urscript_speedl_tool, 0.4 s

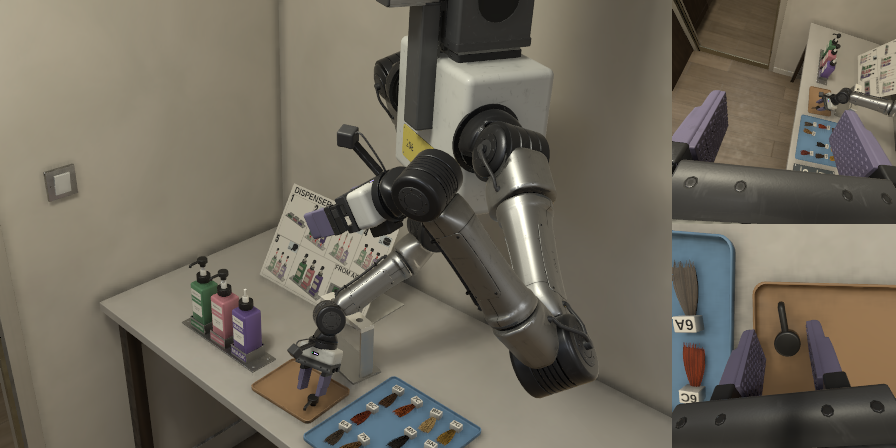R -44 1253 1549, -22 90 -38, -86 0 50, 40. L 11 534 1059, -65 51 57, 64 -3 76, 94. Base. Camera 1313, 0 46 89, 100 -1 0

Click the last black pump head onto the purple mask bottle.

speedl(in_tool([-0.032, 0.000, 0.069, 0.01, 0.00, -0.02]), a=5) # right
rq_move(147) # right
speedl(in_tool([0.000, 0.000, 0.000, 0.00, 0.00, 0.00]), a=5) # left
rq_move(0) # left
set_base([0.000, 0.000, 0.000])
